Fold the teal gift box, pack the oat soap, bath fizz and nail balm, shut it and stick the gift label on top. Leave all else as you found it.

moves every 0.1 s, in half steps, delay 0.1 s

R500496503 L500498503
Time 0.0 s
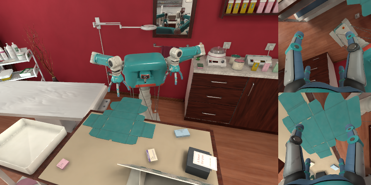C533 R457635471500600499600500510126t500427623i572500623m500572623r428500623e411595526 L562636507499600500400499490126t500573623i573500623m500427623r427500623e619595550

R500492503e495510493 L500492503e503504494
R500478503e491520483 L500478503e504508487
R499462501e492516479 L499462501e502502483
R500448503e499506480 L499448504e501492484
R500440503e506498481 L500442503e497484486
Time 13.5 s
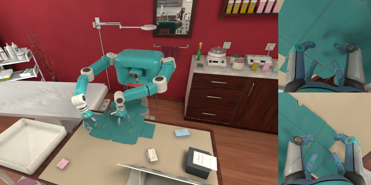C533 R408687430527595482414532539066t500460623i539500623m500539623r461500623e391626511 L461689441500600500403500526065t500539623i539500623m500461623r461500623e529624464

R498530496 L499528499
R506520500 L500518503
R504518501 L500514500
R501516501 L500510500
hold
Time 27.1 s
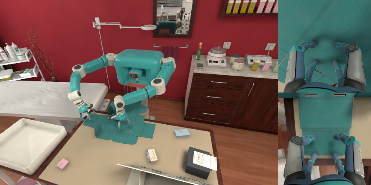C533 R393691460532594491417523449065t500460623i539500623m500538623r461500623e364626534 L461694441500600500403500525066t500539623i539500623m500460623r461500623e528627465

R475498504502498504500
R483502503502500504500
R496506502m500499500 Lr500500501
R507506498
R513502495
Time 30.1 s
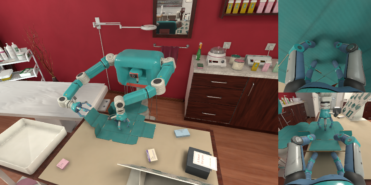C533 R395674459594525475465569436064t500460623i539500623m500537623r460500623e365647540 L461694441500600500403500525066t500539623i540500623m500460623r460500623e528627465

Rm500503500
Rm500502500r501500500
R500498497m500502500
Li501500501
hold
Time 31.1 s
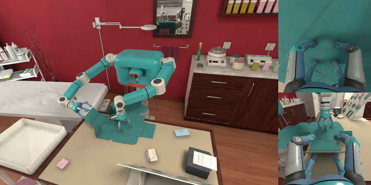C533 R397673458594525476465569436067t500460623i539500623m500540623r460500623e365646540 L461694441500600500403500525066t500539623i540500623m500460623r460500623e528627465

R577446479503500511500r502500499
R581446480505500518500 Lm500500501
R585458478507500522500r500500499
R578472480505500524500r499500500
R539484490505500524500 Li501500500
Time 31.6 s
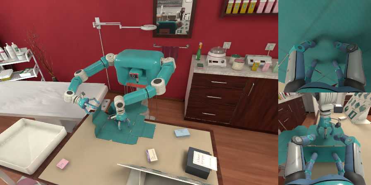C533 R418661453589540477455565439066t500460623i539500623m500539623r461500622e364636536 L461694441500600500403500525066t500539623i540500623m500460623r460500623e528627465

R490494502505500521500m500501500
R445502512506500517500
R420506519505498513500
R408504523503500511500m500501500 Lr499500501
R419494520503500514500 L499504501
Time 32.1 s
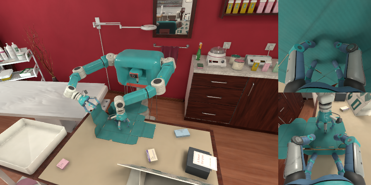C533 R408661455581555479445559441066t500460623i539500623m500540623r461500623e361630539 L461694441500600500403500525066t500539623i540500623m500460623r460500623e528627465

R462466509508498535500e494436500 L501486501
R508442497515500555500 L506464500
R539440490521510560500 L510448495
R552458488523522554500 L511448494500498503500i499500500r501500500
R562482483524538544500 L513454482500496506500r501500499
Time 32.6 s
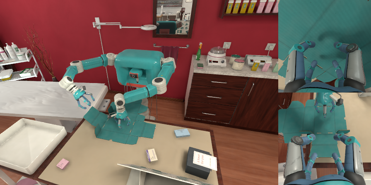C533 R405652456553584485422540451067t500460623i539500623m500540623r461500623e364610533 L462687440500600500403500525066t500539623i540500623m500460623r459500624e531622463

R570500480526550537500 L520462472500496508500
R576508480524554533500 L527474465499496510500
R574508479524554533500 L528484461500494511500
R576510477524554533500 L528488458500492511500
R574518479522550532500 L529490456500492511500
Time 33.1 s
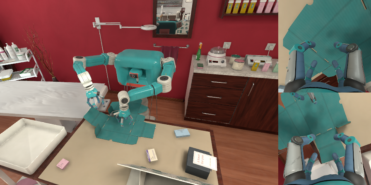C533 R425654449512599493401513505067t500460623i539500623m500540623r461500623e384599517 L469679430490599500402490520066t500539623i540500623m500460623r460500623e540620460

R569544482516538523500 L527488459499494513500
R563572485509524514500 L528488458499494513500
R552592488503510506500 L528490458500494511500
R542598490 L528490458500492511500
R534600493 L528490461499492513500
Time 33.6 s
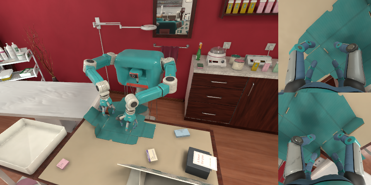C533 R439671445500600501403499525067t500460623i539500623m500540623r461500623e403609506 L475677420480598499403480514066t500539623i540500623m500460623r460500623e548621459

R525596496 L530496462500494511500
R514582499 L531506463499494510500
R504562501 L527520471499496507500
R499540501 L525532482
R499526501 L518534492
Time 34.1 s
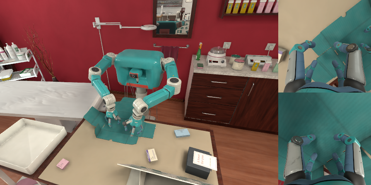C533 R444693444500600500403500525067t500460623i539500623m500540623r461500623e408621504 L483680410471596498405472510066t500539623i540500623m500460623r460500623e553624459

R500512503 L511524500
R500512503
Ri502500501
Rr500500501
Rm500499501
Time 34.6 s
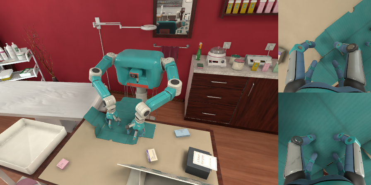C533 R444694444500600499403500525067t500460623i539500622m500540623r461500623e408621504 L485684410471596497405472510066t500539623i540500623m500460623r460500623e554626459

Rr499500501
L497498497
Ri503500502 L497500497
Rt500500501
Rr499500501
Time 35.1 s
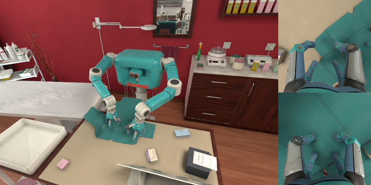C533 R444694444499600499403500525067t500460623i539500623m500540623r461500623e408621504 L485684409471596497405472510066t500539623i540500623m500460623r460500623e554626459

hold
Ri504500502
L499512499500500506500
Rt500500499i505500501 L499534499502500513500
R500514503503500500500 L499542501502500513500
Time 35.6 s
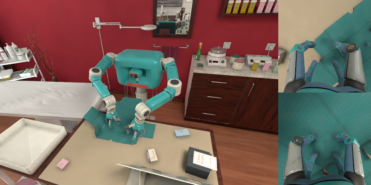C533 R444693444500600499403500525066t500460624i538500623m500540623r461500623e408621504 L484686410469595498405469510066t500539623i540500623m500460623r460500623e555629459

L496536502
Ri506500501r498500501 L494520500
hold
L497508500
Ri506500501 Lm500499501
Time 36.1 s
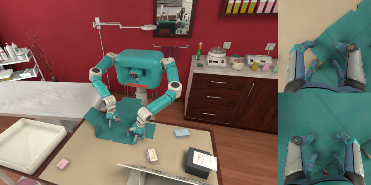C533 R444693444499600499403500525066t500460623i539500623m500540623r461500623e408621504 L484692410465594498407465510065t500539623i540500623m500461623r460500623e555632459

Lm500498501
Rm500499500 L492506500500500500500
Ri507500501r497500500 L485504502501500496500
L480502504500500494500m500498501
L479502505m500500501
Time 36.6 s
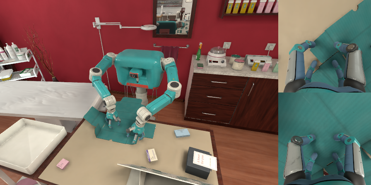C533 R444694444499600499403499525066t500460623i539500623m500540623r461500623e408621504 L483692410468595498406468509068t500539623i540500623m500458623r460500623e552631460

L489500503502500510500m500502501
Rr497500501 L499496501502500527500
Ri508500501 L506494500504502537500m500504501
L507494501504502539500
L507494501504502539500m500505500
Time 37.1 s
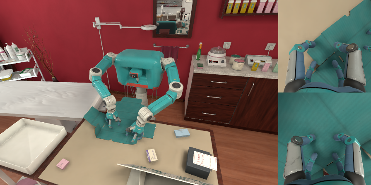C533 R444694444499600499403499525066t500460623i539500623m500540623r461500623e408621504 L482689410449586499414449509069t500539623i540500623m500457624r460500623e561635460

Rr496500501 L507494501503504541500
Ri508500502 L504492501503504538500m500505500
L503490500504502534500m500506500
Ri509500502 L500486500504502528500m500507500
L496480502501500523500m500508499
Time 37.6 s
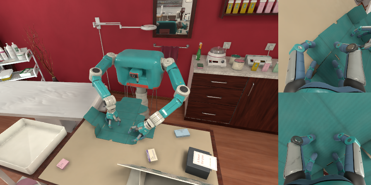C533 R444694444499600499403499525066t500460623i539500623m500540623r461500623e408621504 L484687410427569502432427509070t500539623i540500623m500456624r460500623e571644463

L492474503501500517500m500510499
Rm500499500 L487472505m500511499
Ri510500502 L482472505502502507500m500513499
L476470505m500514499
Rr495500502 L472472507m500515498
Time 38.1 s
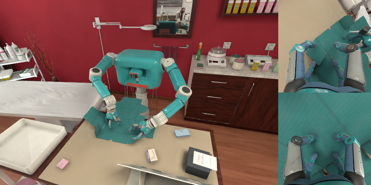C533 R444694444499600499403499525066t500460623i539500623m500540623r461500623e408621504 L484681410421562502439422509071t500539623i540500623m500455623r460500623e573643464

L471478508500500500500m500514498
Rr495500501 L478486507501500499500m500509499
Ri510500501
Ri511500501m500501500r494500501 L494498500m500500501
Lm500497502
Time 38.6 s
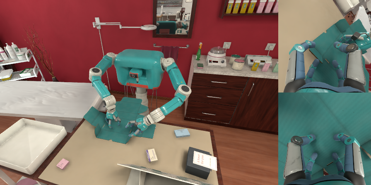C533 R444693444500600499403500525066t500460623i539500623m500539623r461500623e408621504 L480677412422562503438422509056t500539623i540500623m500470621r460500623e571641463

Lm500495502
Lm500493502
L508504497m500493502
Ri512500501 L522510493500500497500m500493501
L529520489500500494500m500495500
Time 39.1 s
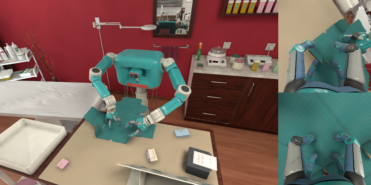C533 R444693444500600499403500525066t500460623i539500623m500540623r461500623e408621504 L482678411422563503438422509065t500539623i540500623m500462624r460500623e572641463

L527534492500500492500
Rr493500501 L517542494498500490500m500500499
L507538495498500490500
L490526502
L473510505500500500500
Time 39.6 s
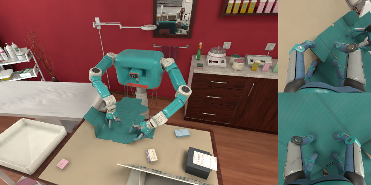C533 R444693444500600499403500525066t500460623i541500623m500540623r460500623e408621504 L486687410427568502432427510066t500539623i540500623m500460623r460500623e571643463

L472488507502500510500
L483468503502500521500
Ri508500502 L486456503502500527500
Ri507500502 L478452507501502525500
Ri506500502 L464456510501502520500
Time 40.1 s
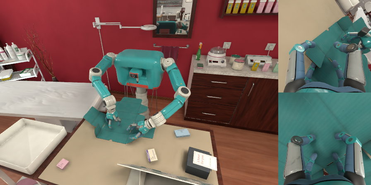C533 R444693444500600499403500525067t500460623i542500623m500540623r459500623e408621504 L480680412417556503444417509067t500539623i540500623m500459623r460500623e571646464

L454466512502500513500m500502500
Ri506500501r495500500 L444480514
Ri505500501 L437496515500500500500
Rr496500500 L441512514500500494500m500504500
L445526512500500489500
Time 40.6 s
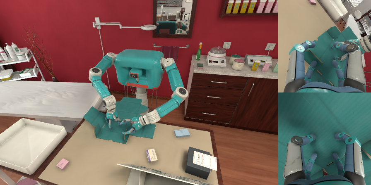C533 R444693444500600499403500525067t500460623i542500623m500540623r459500623e408621504 L466675415414551504450414509067t500539623i540500623m500459623r460500623e563646463

Ri504500501m500499500r497500501 L455534510500500489500
L466538507498498490500m500502500
L480534504498498493500
Ri503500501r498500501 L490524502
L494512500m500499501
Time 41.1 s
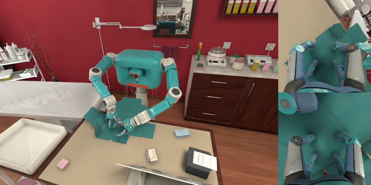C533 R444693444499600499403500525067t500460623i542500623m500540623r459500623e408621504 L457684417418558503443419509063t500539623i540500623m500463623r460500623e555646464

Ri502500501
Rr499500501 L508484497m500498501
L522462493501500499500m500498500
Ri501500501 L535452489501500496500m500498500
L542456487500500494500m500498500
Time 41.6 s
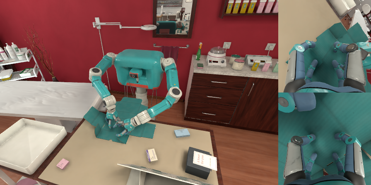C533 R444693444500600499403500525066t500460623i542500623m500540623r459500623e408621504 L460680417419558503442419509064t500539623i540500623m500462624r460500623e559643462

Ri500500501r500500501 L556464484498500487500
L570472483499500477500
Ri499500501 L573482510499500472500
L564492548499500469500
Rr501500501 L551504577500500470500
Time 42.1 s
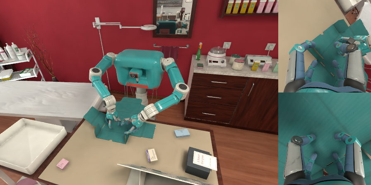C533 R444693444500600499403500525066t500460623i542500623m500540623r459500623e408621504 L477673417431572502429431510066t500539623i540500623m500460624r460500623e572633461

Ri498500502 L542508590502502474500
L538508598502502474500e547462508
Rr502500500 L536508599502502474500e537460507
Ri498500501r502500500 L538508598502502474500
Ri497500500 L538510598502502474500
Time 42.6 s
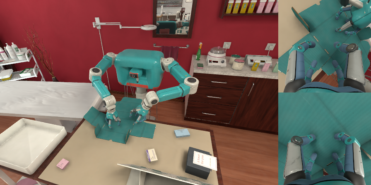C533 R444693444500600499403500525066t500460623i541500624m500539623r459500624e408621504 L489676442450587503414450510066t500539623i540500623m500460624r460500623e585623463

Rr503500500 L536514588504502484500
L537518578503502497500
Ri496500500 L530522550505502513500
Rr504500500 L521524519505502527500
L516524501506500535500
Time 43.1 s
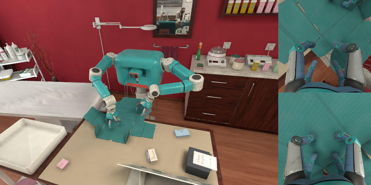C533 R444693444500600499403500525066t500460623i542500623m500539623r459500623e408621504 L499681461450586506414450510066t500539623i540500623m500460624r460500623e596624468

Ri495500500 L514524497504500537500
Rr504500500 L510534495504500534500
Ri494500500r505500500 L504550498502500527500
Rm500501500 L501542499501500517500
Ri493500500 L499518499502500507500
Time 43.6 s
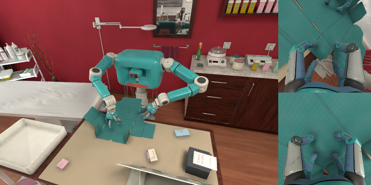C533 R444694444500600499403500525066t500460623i542500623m500539623r459500623e408621504 L501690461430571508430429508065t500539623i540500623m500461624r460500623e606635476

Lm500498500
Rr506500500 Lm500496500
Ri492500500 Lm500495500
L490504502500500503500
Ri491500500 L480504504502500504500m500494501
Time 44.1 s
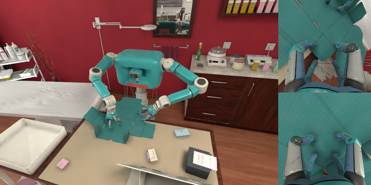C533 R444693444500600499403500525066t500460623i542500623m500540623r459500623e408621504 L500691460428569508431428508062t500539623i540500623m500464622r460500623e606635476

Rr506500500 L476502505502500504500m500493501
L476498505m500492501
L479488505
L486474503m500493501
L492462503502500507500e504482498
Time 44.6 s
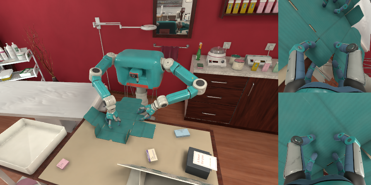C533 R444694444500600499403500525066t500460623i539500623m500540623r461500623e408621504 L496689461427568508433426508069t500539623i540500623m500457623r460500623e603636474

Ri494500501 L494456503502500518500
Ri495500501r503500501 L486452503502500524500m500502500
Rm500500501 L476450505502500524500m500504500
Ri496500501 L462456509502500518500m500506500
Ri497500501m500499500r502500501 L452468513502500513500m500507500
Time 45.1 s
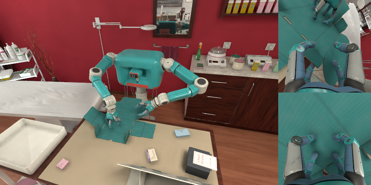C533 R444693444500600499403500525067t500460623i537500623m500540624r462500623e408621504 L490676463416553509447415506072t500539623i540500623m500455623r460500623e604636475

Rr501500500 L444482514m500507500
Ri498500500 L440496515m500507500
L440510512500500494500m500507499
Ri499500500r501500500 L445526512500500489500
Rr500500501 L455534510498500487500
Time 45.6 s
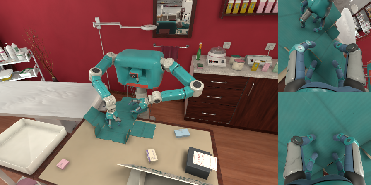C533 R444693444500600499403500525066t500460623i537500623m500540623r462500623e408621504 L475677467417554510446416506064t500539623i540500623m500462623r460500623e591638468

Ri500500501 L466538507498500490500
Rr499500501 L479534505498500493500
Ri501500501 L490522502m500499501e486508498
Rr498500500 L497512500m500498501
L499504499m500497501
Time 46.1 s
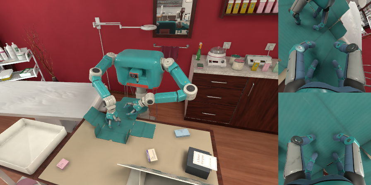C533 R444693444500600499403500525066t500460623i538500623m500540623r462500623e409621504 L470684468420559509442419507062t500539623i540500623m500464623r460500623e585642467

Ri502500501 L508484497m500497500
Rr497500501 L520462494501500499500m500496500
Ri503500501 L534452490500500497500m500496500
L543456488500500494500
Ri504500501r496500501 L557464485499500486500
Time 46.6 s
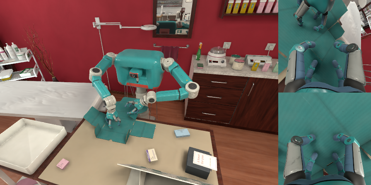C533 R444694444499600499403500525066t500460623i538500623m500540623r462500623e409621504 L477676467421561509440420507066t500539623i540500623m500460623r460500623e591635467

L573468480498500479500m500499500
L576466480498500490500m500501500
Ri505500501r495500501 L569458485502502510500m500501500
L548468490502500515500
Ri506500501 L518484495
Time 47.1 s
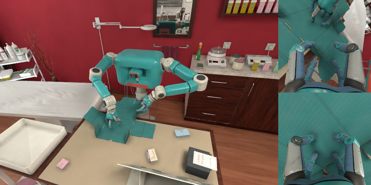C533 R444694444499600499403500525066t500460623i538500623m500540623r462500623e409621504 L494668462423563509437422507066t500539623i540500623m500460623r460500623e606625475

Rr494500501 L500496497
hold
R499512504t500498500i508500501m500502500r492500501 Lt500502500i502500500m500498500r498500500
R500496503t500490500i519500500m500512500r481500500 L495492482496506510500t500510500i510500500m500490500r490500500
R501476501503504500500t500482501i530500499m500523500r470500499 L487482458489514520500t500518500i518500500m500482500r482500500
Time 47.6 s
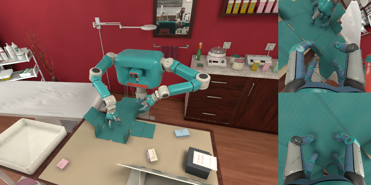C533 R444694444499600500403500525068t500459623i539500623m500540623r461500623e409621504 L495667462421561509440421508068t500541623i541500623m500459623r459500623e606626475

R506466503500514500500t500476501i539500495m500526500r468500497 L484476444486516527500t500517500i517500500m500483500r483500500
R515472514500526500500t500480500i520500498m500520499r482500499 L482472440484516529500
R521486522500534500500t500487499i505500500r494500500 L482472443483516530500
R521494522500536500500i496500502m500504500r502500501 L482474443481518529500
R521496522500536500500m500501500 L482474440481518529500
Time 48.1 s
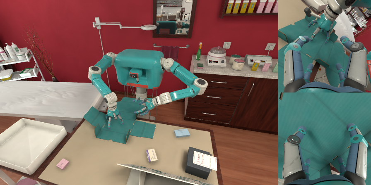C533 R447689447499600500410499544125t500431623i573500622m500569623r428500622e407616504 L490660447410541515464411527105t500559623i559500624m500441623r441500623e600641474

R521494522500536500500t500501500e501486499 L482472440483516530500r499500500
R521494522500536500500t500501500e506482497 L482474440483516530500
R522496520500534500500e503488500 L482474443483516528500
R516496515500524500500 L486480460488512519500
R506498508500510500500 L492490485495504509500
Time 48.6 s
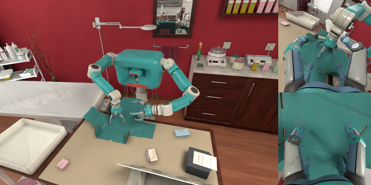C533 R453688452500600500429500571126t500430623i571500623m500570623r430500623e408613504 L485653431405519525494410544105t500560623i559500624m500441623r440500623e585650470

hold
hold
L500498500
hold
hold
